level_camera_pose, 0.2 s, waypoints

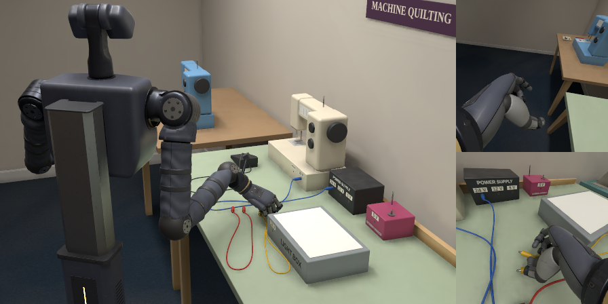R 137 871 1673, 23 88 41, 87 0 -48, 12, tips 17 28 107, 18 66 108, 6 44 74, -10 40 66, -22 39 60. L -405 700 2012, 43 79 44, 71 0 -70, 48, tips 15 -4 124, 15 -89 125, 6 -43 74, -10 -40 66, -21 -39 60. Base. Camera 894, 0 36 93, 100 1 0
R534718668523588541587500452012t500500500i500500500m500500500r500500500l500500500 L399675753543579544571500430048t500500500i500500500m500500500r500500500l500500500 B500500500

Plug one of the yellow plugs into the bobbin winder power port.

R537721670523588541587500451011r501500500l501500501 Lt499500499m500500499
